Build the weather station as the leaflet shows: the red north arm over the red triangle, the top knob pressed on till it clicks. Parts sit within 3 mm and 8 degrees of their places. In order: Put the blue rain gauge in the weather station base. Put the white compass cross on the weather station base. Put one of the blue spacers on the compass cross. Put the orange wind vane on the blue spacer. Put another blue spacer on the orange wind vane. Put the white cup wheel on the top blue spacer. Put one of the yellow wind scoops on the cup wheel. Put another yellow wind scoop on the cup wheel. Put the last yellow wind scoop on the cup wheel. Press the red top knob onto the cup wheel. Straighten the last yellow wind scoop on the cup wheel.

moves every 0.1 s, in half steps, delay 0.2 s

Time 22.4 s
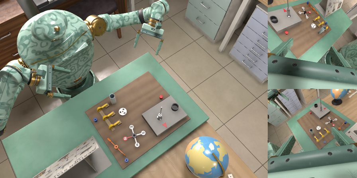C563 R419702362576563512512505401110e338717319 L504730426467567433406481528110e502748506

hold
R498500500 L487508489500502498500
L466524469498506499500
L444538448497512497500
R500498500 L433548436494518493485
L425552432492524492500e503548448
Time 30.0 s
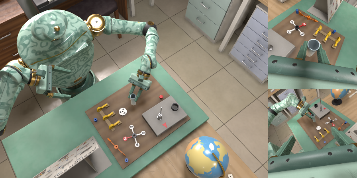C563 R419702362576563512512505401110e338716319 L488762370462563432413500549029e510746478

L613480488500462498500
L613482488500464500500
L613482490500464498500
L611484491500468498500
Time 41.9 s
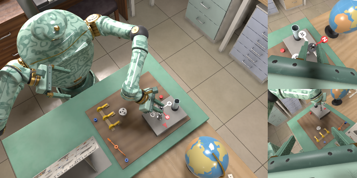C563 R419702362577563512512505401110e338716319 L523753352571569486481499402025e495704430

L499534502e505522497
L499524502e503516497
L500518500
L498512500
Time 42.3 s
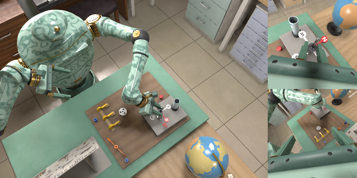C563 R419702362576563512512505401110e339716319 L523762352571569486481499402025e496709429

hold
L499500502
hold
hold
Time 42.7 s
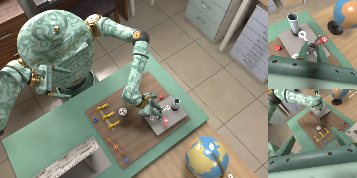C563 R419702362576563512512505401110e338716319 L523765352571569486481499402025e497711429

L500498500
L502500500
L503502497
L503504497
L500504500
L499506502
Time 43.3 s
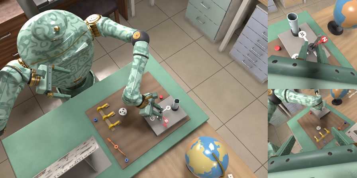C563 R419702362576563512512505401110e338716319 L523766352571569486481499402025e497711429

L499508502
L500510500
L500514500
L500512500
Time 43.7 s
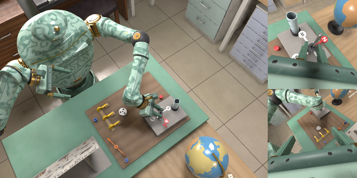C563 R419702362576563512512505401110e338716319 L523767352571569486481499402025e497712429

L500508500
hold
hold
L500498500500502500513
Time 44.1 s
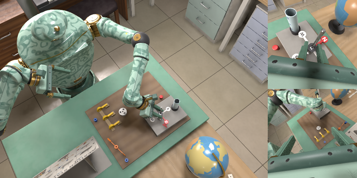C563 R419702362576563512512505401110e338716319 L524770352571569486481499402025e497713428

hold
L500500500500500500500
hold
L499498502
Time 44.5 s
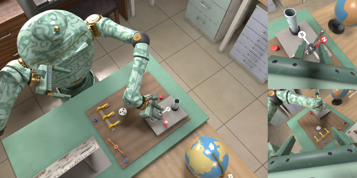C563 R419702362576563512512505401110e338716319 L524770351570569485480499402038e497713428

L487486505
L469466508
L463440507
L470416505
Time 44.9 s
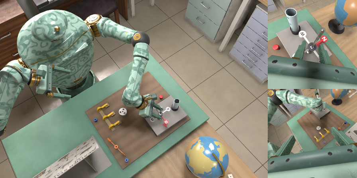C563 R420702362576563512512505401110e338716319 L522768352570569486481499402038e497713428

L483402504
L495396503
L500396502
L500398500
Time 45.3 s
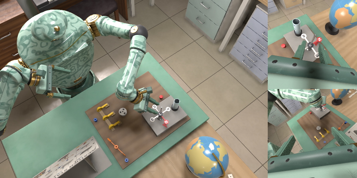C563 R419702362576563513512505401110e338716319 L517754353570569485480499402038e495703430

L500412500
L500432500
L500458500
L500482500
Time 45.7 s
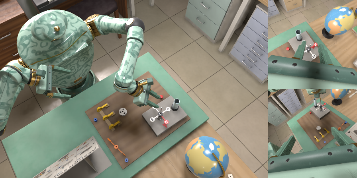C563 R419702362576563512512505401110e338716319 L517732353570570485480499402038e491693432

hold
hold
L499498502 B500500498
B500501489
B500504473
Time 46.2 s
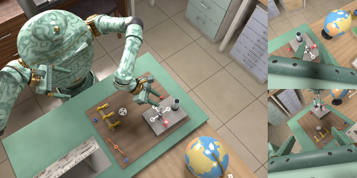C563 R419702362576563512512505401110e338716319 L517728353570570485480499402038e489691432

B500506456
B500507443
B501508436
L498498500 B501509434
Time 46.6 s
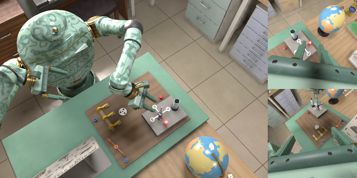C563 R414702360577563507505505400110e330716323 L510728343569570480473499404038e488691425

B500508439
B500506449
B500504465
B500502484
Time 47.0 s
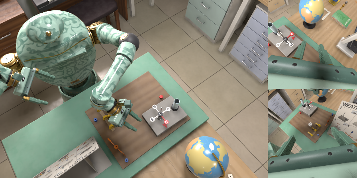C563 R398702355577563493487505401110e309716334 L490728321564570468456499410038e483691405

hold
hold
hold
hold
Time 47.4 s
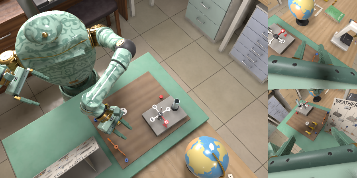C563 R392702354577563488481505402110e302716339 L482728315562570464451499413038e480691399

R503492479500502498500
R508482451498506499500
R513476427497512497500
R514470416497516495500
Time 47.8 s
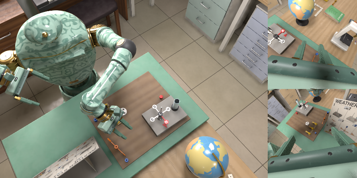C563 R393702353577563487480505402110e302717339 L482728315562570464451499413038e481691399

R515468410495520495500
R514468408493520496500 L497500505
R515468410493520496500 L478510518
R514472416495516495500 L454522532500498500500
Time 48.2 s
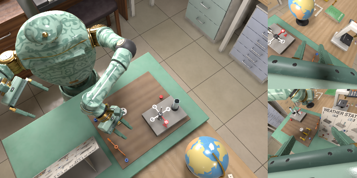C563 R395696336576561478470503405110e303714339 L482728315562570464451499413038e481691399

R510476434495512495500 L433532546500496500500
R507482453497508497500 L420536553500496500500
R504488476 L416540558500496500500
L416542558500494500500
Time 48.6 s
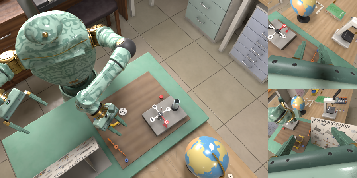C563 R398691318575558468460501408110e306711338 L474732320563569465452499412038e480690399

R500498500 L416542558500492502500
L414542559502492501500
L413542557502494500500
L413542557502494500500
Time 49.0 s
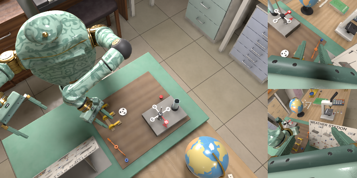C563 R398690315575557466459501409110e308710338 L456741332564569466455498411038e475688397

L415544556500494502500
L417546556500494502500
L420554553500494500500
L426564549500494500500e432530466
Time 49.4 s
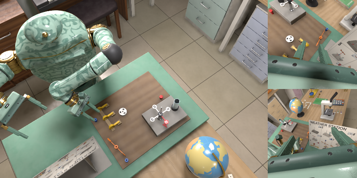C563 R398690315575557466459501409110e308710338 L441748342565569469458499409038e464689391

L441578537500494500500e440538468
L461590526e456556466
L483588513502496501500
L497576505
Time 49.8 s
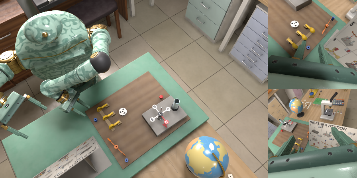C563 R398690315575557466459501409110e308710338 L424763354567569472463498407038e451696384

L504556501
L508540500
L510524498
L510514498
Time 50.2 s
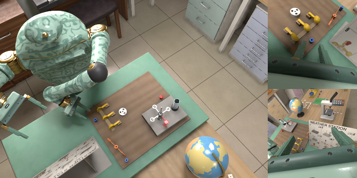C563 R398690315575557466459501409110e308711338 L422778355567569474465499406038e448707379

L506506499
hold
hold
hold
